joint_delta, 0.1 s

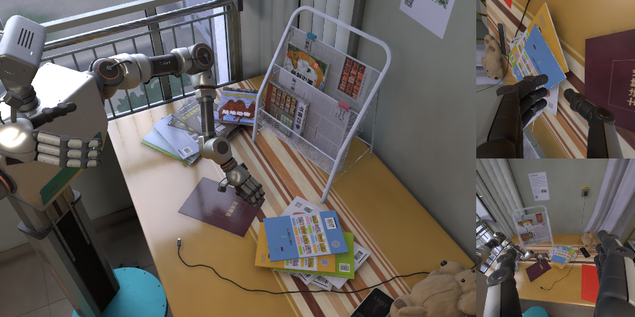R joints 99 47 -30 107 -76 80 -73, 419 -146 856, 50 81 -33, 85 -53 -3, 126, tips 0 -75 145, 23 74 147, 0 74 147, -23 74 147. L joints 53 69 -108 111 -10 -35 96, 527 358 120, 64 -13 -76, -74 15 -65, 26, tips 0 23 145, 23 -21 147, 0 -21 146, -23 -21 146. Torso joints 882. Base. Camera 1005 -575 1444, -34 60 -72, 89 45 -4

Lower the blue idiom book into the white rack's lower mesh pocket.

R501499499500500500500500 L420474563418364537603501t500500500i500499500m500500500r500500500 B500500500
